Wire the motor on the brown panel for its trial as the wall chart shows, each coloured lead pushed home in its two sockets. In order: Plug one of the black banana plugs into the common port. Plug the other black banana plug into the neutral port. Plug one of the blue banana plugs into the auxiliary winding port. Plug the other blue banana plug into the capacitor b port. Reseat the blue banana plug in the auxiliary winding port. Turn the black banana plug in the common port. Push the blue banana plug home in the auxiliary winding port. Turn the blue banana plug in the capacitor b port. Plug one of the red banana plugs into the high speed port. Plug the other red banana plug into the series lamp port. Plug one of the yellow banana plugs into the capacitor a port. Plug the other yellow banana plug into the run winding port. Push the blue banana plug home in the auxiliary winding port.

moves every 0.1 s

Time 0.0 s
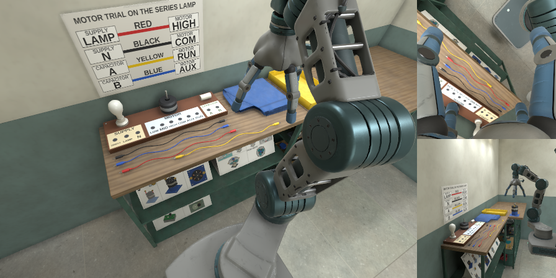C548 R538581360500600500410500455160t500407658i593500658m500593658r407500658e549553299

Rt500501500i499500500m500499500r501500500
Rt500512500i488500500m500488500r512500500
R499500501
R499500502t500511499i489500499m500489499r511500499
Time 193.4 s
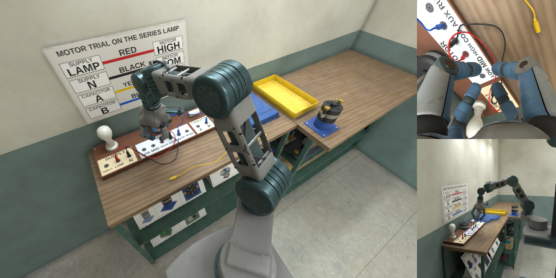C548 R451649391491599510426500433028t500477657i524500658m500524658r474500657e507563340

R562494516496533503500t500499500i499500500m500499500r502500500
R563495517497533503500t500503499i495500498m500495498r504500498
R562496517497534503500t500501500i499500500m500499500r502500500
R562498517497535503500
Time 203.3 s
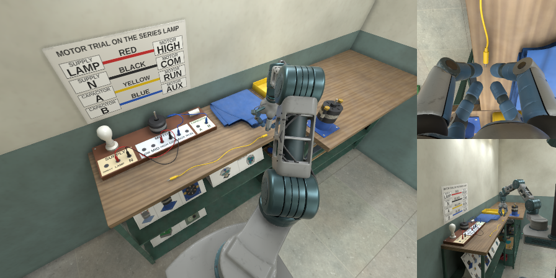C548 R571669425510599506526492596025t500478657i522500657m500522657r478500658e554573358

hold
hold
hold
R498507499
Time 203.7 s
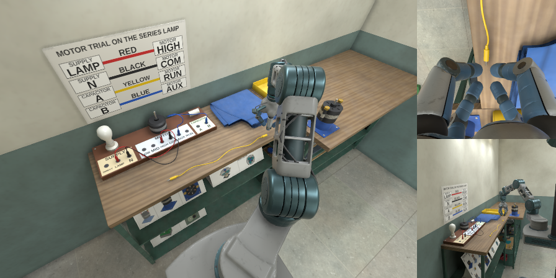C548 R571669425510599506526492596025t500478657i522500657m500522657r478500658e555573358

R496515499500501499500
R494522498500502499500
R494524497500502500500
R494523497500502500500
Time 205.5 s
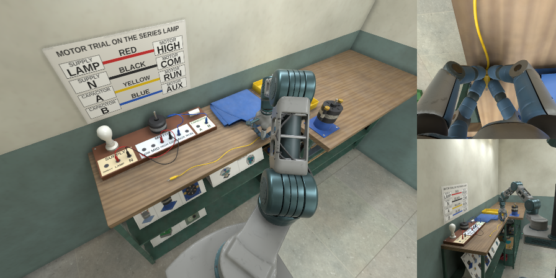C548 R568686424511599505530492595012t500485658i516500657m500516658r485500658e553578363

Rt500501499i499500500m500499499r502500499
R500501500t500505497i494500497m500493496r508500496
Rt500506497i492500496m500491495r510500495
hold
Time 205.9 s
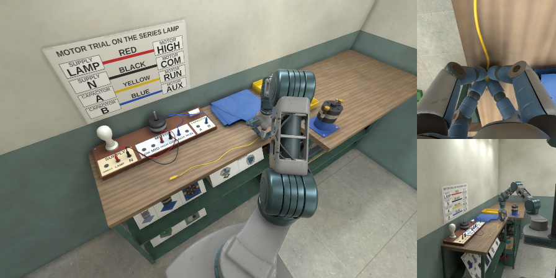C548 R568686424511599505530492595008t500487657i514500657m500514657r488500657e553578363

Rt500504498m500493497r507500497
R500502500i495500497r507500496
hold
R500503500
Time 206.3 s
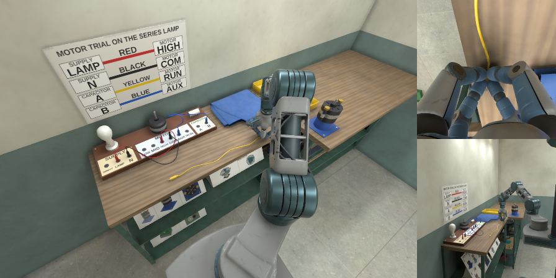C548 R568686424511599505530492595007t500488657i513500656m500514657r488500657e553578363

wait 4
R501501500
R501499500r507500497
hold
hold
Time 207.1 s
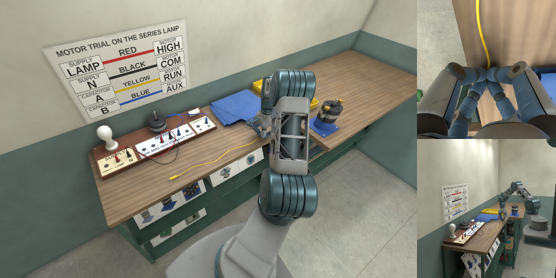C548 R568685424511599505530492595006t500489656i512500656m500514657r488500657e553578363

Rt500504498i495500498m500492496r509500496
Ri494500497m500491495r510500495
R500501500t500505497i493500496m500490494r511500494
R499503500t500506497i492500496m500488494r512500493
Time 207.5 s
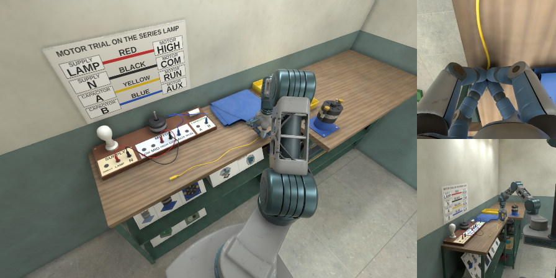C548 R568686424511599505530492595006t500489656i512500655m500514657r488500657e553578363

Ri491500495m500487493r513500492
R500503500t500507497i490500495m500486493r515500492
Rt500507496i489500494m500485492r516500491
Rt500508495i488500493m500484491r517500490
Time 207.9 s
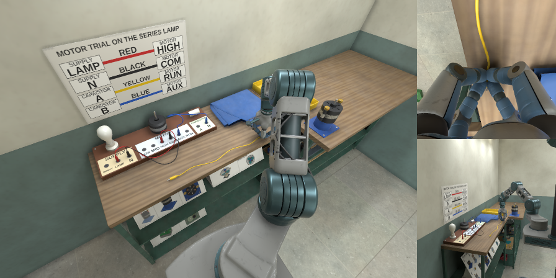C548 R568686424511599505530492595005t500490656i511500655m500514657r488500657e553578363

Rt500509495i486500492m500483490r518500490
Rt500509495m500481490r519500489
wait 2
R499499500t500511494i482500489m500478487r523500486
R499494500500498500500t500512493i481500488m500477486r524500485
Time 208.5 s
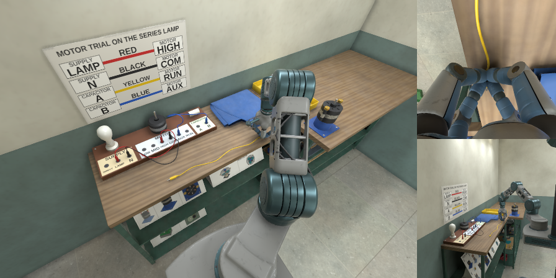C548 R568685424511599505530492595004t500491655i511500655m500514657r488500657e553578363

R497489500499489500500i481500488m500476485
R496486499498478499500t500507496i488500493m500483490r518500490
R493485499496464498500t500508495i487500492m500482489r519500489
R490485499494453497500t500510494i485500490m500480487r521500487e498496491
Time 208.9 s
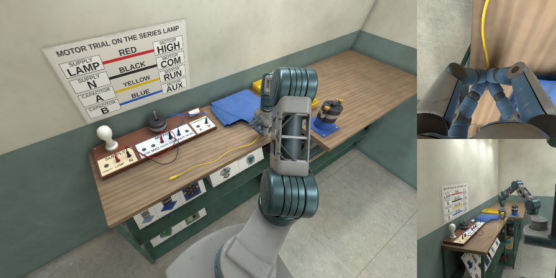C548 R566680424511599506499494600004t500491655i510500655m500514657r488500657e552575360

R488486498494448497500t500511493i482500489m500477486r524500485
R488487498494447498500t500512493i481500488m500476485r525500484
R486488498494447498500
R484490498494447497500
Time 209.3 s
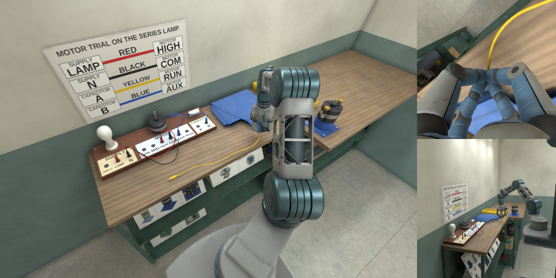C548 R561675423511599506429503571004t500491655i510500655m500514657r488500657e551573357

R484491498494447497500
R483491498494447497500
R483492498494447497500
R483492498494447497500
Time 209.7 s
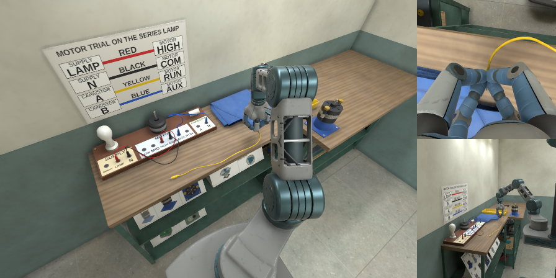C548 R554671422511599506401511500004t500491655i510500655m500514657r488500657e548571355

R483493499494447497500
R482494499494448497500e494500496
R482494498495450497500
R483494498495452498500
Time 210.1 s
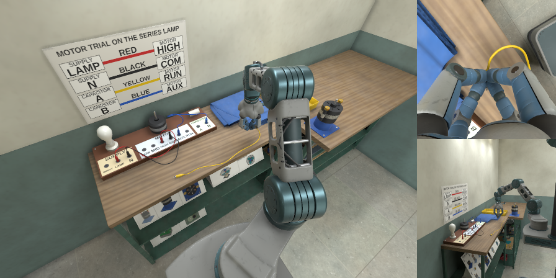C548 R547668421511599506429512431003t500491655i510500655m500514657r488500657e545571353

R482495499495458498500
R482495500496466498500
R482495499500479496500
R482495499503489493500
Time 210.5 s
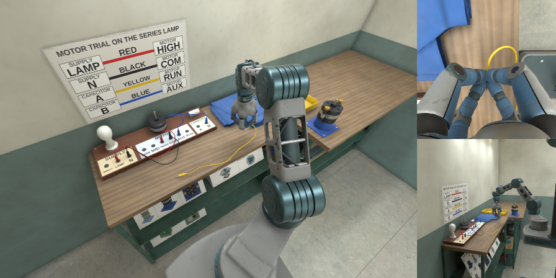C548 R539666421512599507471510405003t500491655i510500655m500514657r488500657e541570352

R480497499505492490500t500509495i485500491m500479488r522500487
R480497499506491489500t500508496i487500492m500482489r519500489
R481497498507491489500t500509495i485500491m500480488r521500487
R481497499508490489500t500511494i483500489m500477486r524500485
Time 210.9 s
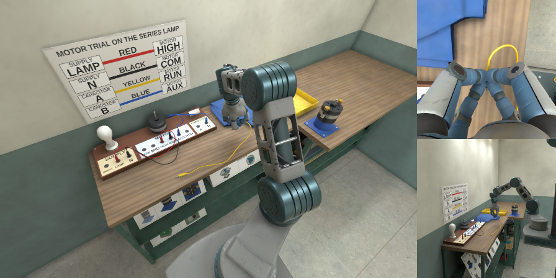C548 R531665420524595518485522403004t500491655i510500655m500514657r488500657e532568349

R480498499508490489500t500510495i485500491m500479488r522500487
R480498499508489489500t500508495i487500492m500482489r519500488
R481498500509489490500t500509495i485500491m500480488r521500487
R481498500509488491500t500507496i488500493m500483490r518500490
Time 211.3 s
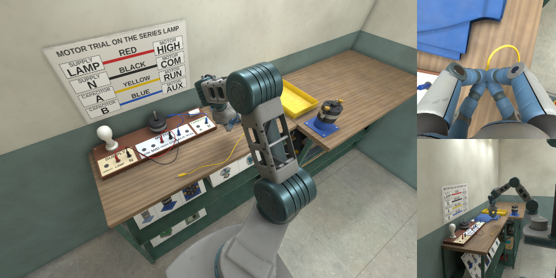C548 R524663421534588534505534406004t500491655i510500655m500514657r488500657e524567346

R481499500509488491500
R481499500509488492500e486503491
R481500501509488493500t500508496m500482490r519500489e489506491
R483500501509487493500t500507496m500483490r518500490e489504492
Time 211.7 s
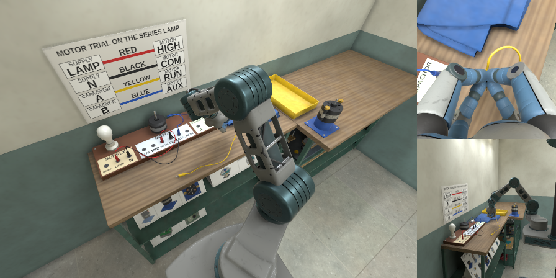C548 R516663421536578551526544414004t500491655i510500655m500514657r488500657e518568342

R482500502510486494500
R481501502510486495500
R483500502510487495500
R484501502509486496500
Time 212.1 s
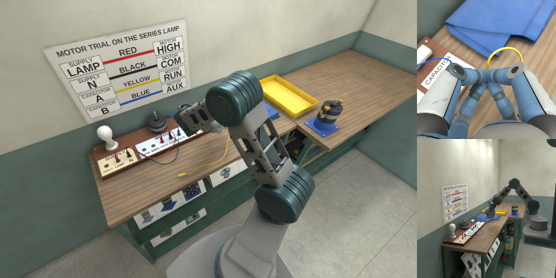C548 R508662423530566568546553428004t500491655i510500655m500514657r488500657e513569340

R483502503509485496500
R484502504510485497500t500508495i487500492m500482489r519500488
R483502505510485498500t500507496i489500493m500483490r518500489
R484503506509485498500t500508496i487500493m500482490r519500489
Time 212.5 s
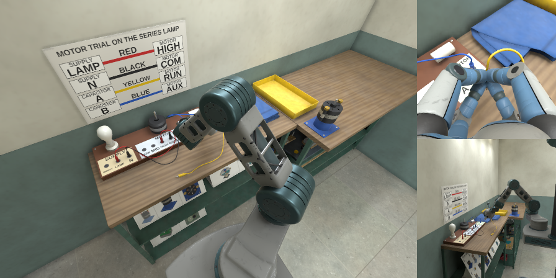C548 R500663425516555582562559448004t500491655i510500655m500514657r488500657e510572339

R485503507509484499500t500509495i485500491m500480488r521500487
R485503507509483500500t500511494i483500489m500477486r524500485
R485504508509483500500t500512493i482500488m500476485r525500484
R487505509509483500500
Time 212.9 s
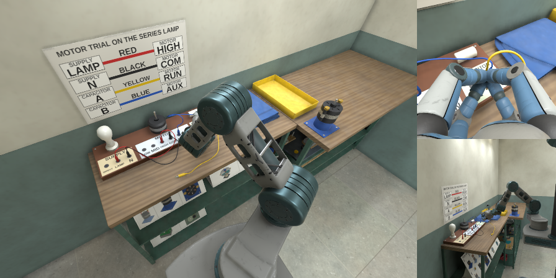C548 R493664428496543590572564472003t500491655i509500655m500514657r488500657e509576341

R490506510508483501500
R492506510508483502500e485506538
R494506509506485502500e477505547
R495505504504490501500e478505538
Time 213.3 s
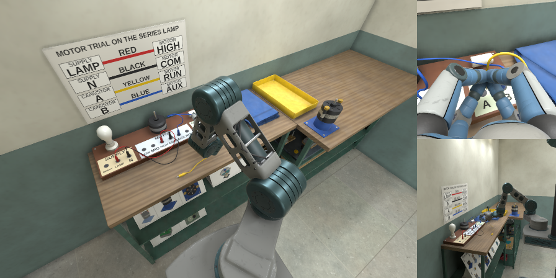C548 R489666432474534591575567496003t500492655i509500654m500514657r488500657e504580354

R498501500502495501500e488503523
hold
hold
hold
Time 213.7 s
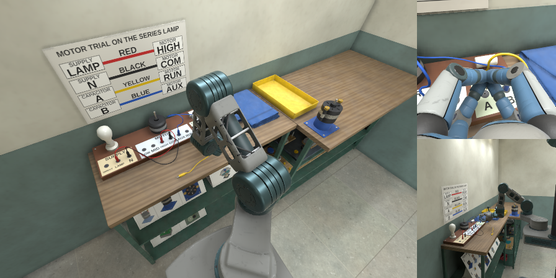C548 R488666432470532590574567501003t500492655i509500654m500514657r488500657e500580360

hold
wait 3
R501500500
hold
hold
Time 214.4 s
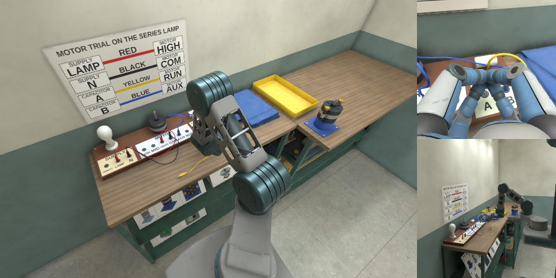C548 R488666432470532590574567501003t500492655i509500654m500514657r488500657e501580360

hold
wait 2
R497508500
R495516500
R495516501
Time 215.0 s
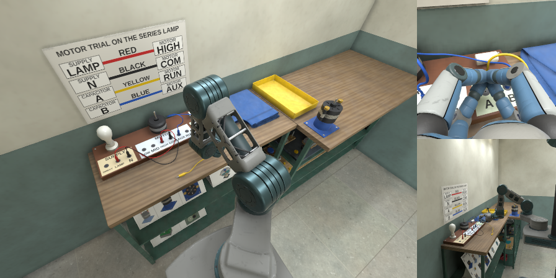C548 R487670432470532590574567501003t500492655i508500654m500513657r488500657e497585361

R499510501501500500500
hold
hold
R499500500
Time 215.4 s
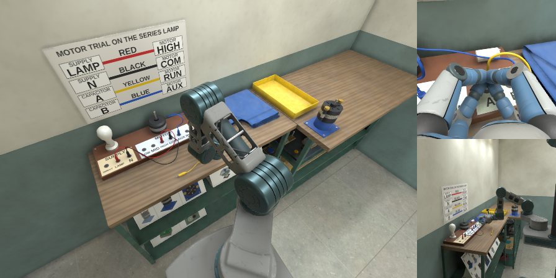C548 R487672432470531590574567501003t500492655i508500654m500514657r488500657e496589361

hold
hold
hold
R500502501
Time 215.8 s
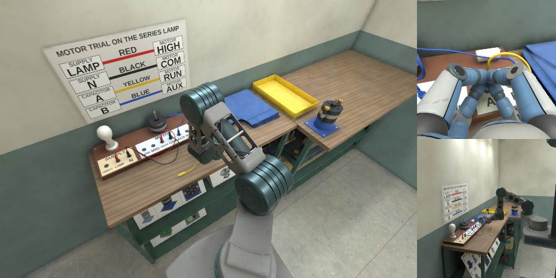C548 R487672432470531590574567502003t500492655i508500654m500514657r488500657e495589361

R499504503499500500500
R499505503
hold
R501503500
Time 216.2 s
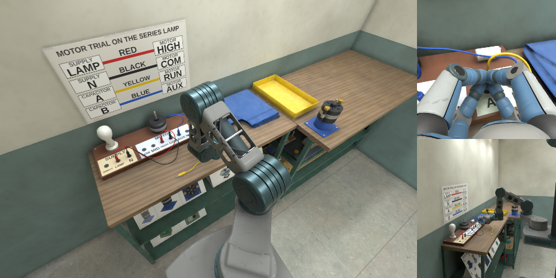C548 R486674433470532590574567501003t500492655i508500654m500514657r488500657e495590362

R501504499
hold
hold
hold
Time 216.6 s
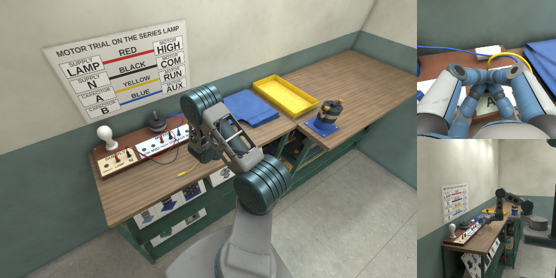C548 R486675433470532590574567501003t500492655i508500654m500514657r488500657e495591363

R501504499
R501505499
R501506499
R501505499
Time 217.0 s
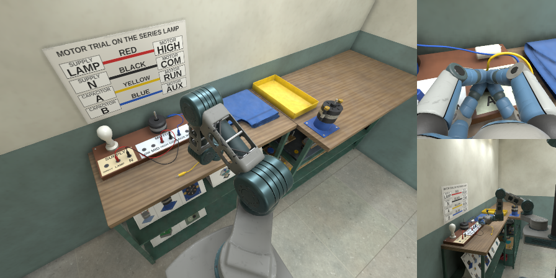C548 R486676433469531590574567502003t500492655i508500654m500514657r488500657e495592363

R501506500
hold
hold
R501503500
R501501499
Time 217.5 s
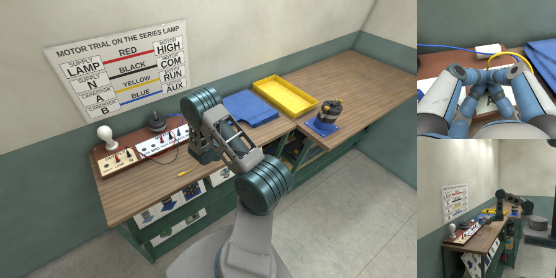C548 R486676433469531590574567502003t500492655i508500654m500514657r488500657e495593363

Rt500507495i489500493m500483489r518500488
Rt500497500i501500500m500495496r504500496
Rt500490502i510500503m500505500r494500499
Rt500489503i512500504m500506501r493500501
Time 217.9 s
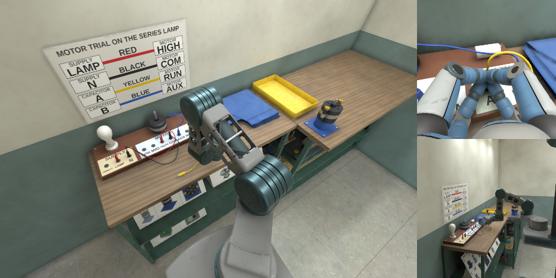C548 R487676433470532590574567501006t500488655i511500654m500514656r487500656e495592363

hold
Rt500493501i508500501m500507501r491500501
R499500501499502500500r492500500
R498500501498505500500r492500500
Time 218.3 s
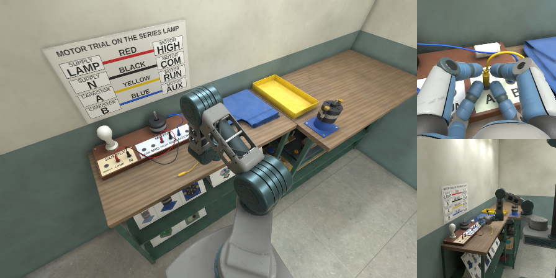C548 R487676433471533590574567500025t500477657i522500657m500522658r479500657e494592363

R495500503493514500500
R494499504489523499500r494500501
R492499504485527499500r497500501
R495498502483528501500r502500500
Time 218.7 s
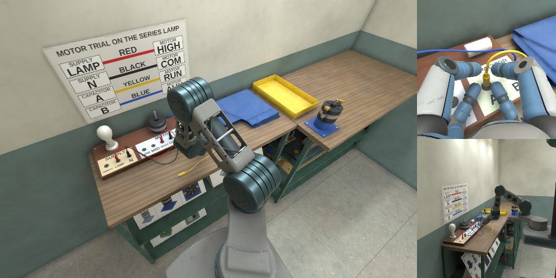C548 R486676434495546589570565470028t500476657i523500657m500523658r473500657e488582357

R496498502482527504500r503500500
R496499502481526506500
R497498503480524508500
R498497503480523510500r501500500
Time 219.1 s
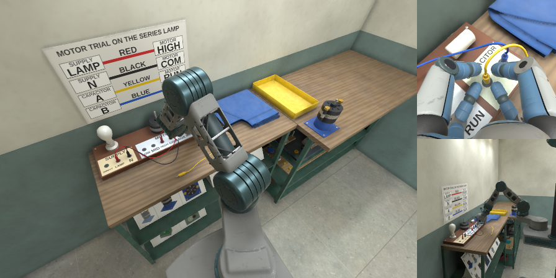C548 R485676434521568570547556432028t500476657i523500657m500523658r476500657e488574354

R499497504481521512500
R500498504481520514500
R502498504481519517500
R503499504482518519500
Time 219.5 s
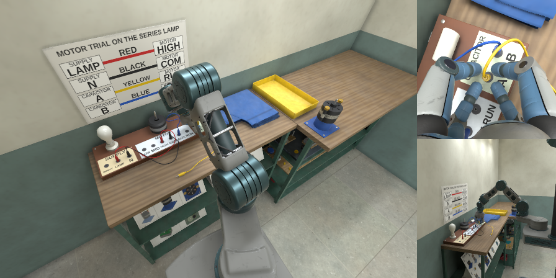C548 R485676435521589541513539409028t500476657i523500657m500523658r476500657e494573359

R504499504483517521500
R504500504483515522500
R505500503486512520500
R505500502490509516500
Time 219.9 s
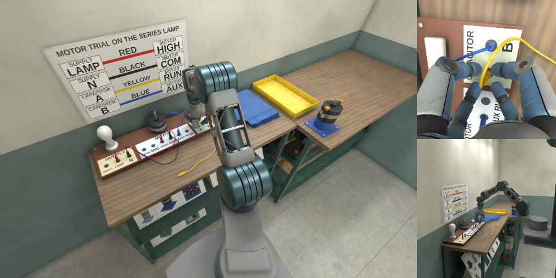C548 R485676436501599517484516403028t500476657i523500657m500523658r477500657e505576366

R502500500494505510500
hold
R500501500
hold
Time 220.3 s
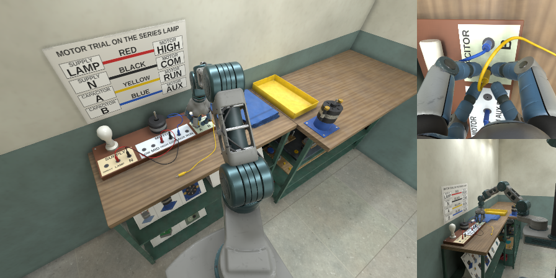C548 R486676436493599511479510403028t500476657i523500657m500523658r477500657e509577368

hold
hold
hold
R500501500
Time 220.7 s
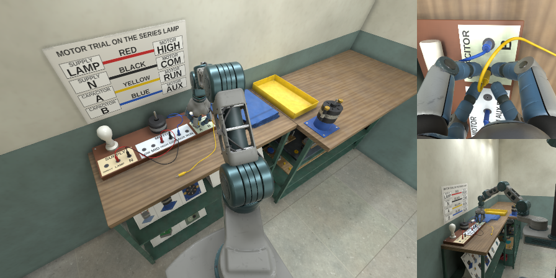C548 R486676436493599511479510403028t500476657i523500657m500523658r477500657e509577368

hold
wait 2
Rt500505500i496500500m500495500r504500500
Rr505500500
Rt500505500i496500500m500495500r505500500
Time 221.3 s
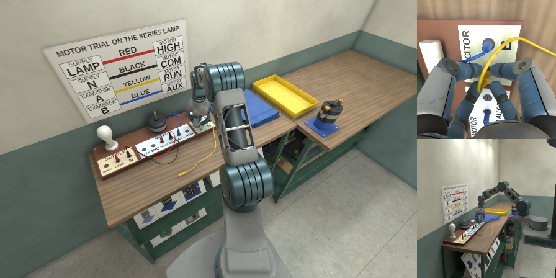C548 R486676436493599511479510403021t500480658i521500657m500520658r479500657e509577368

Rt500505500i496500500m500495500r505500500
Rt500505500i496500500m500495500r505500500
Rt500505500i496500500m500495500r505500500
Rt500505500i496500500m500495500r505500500
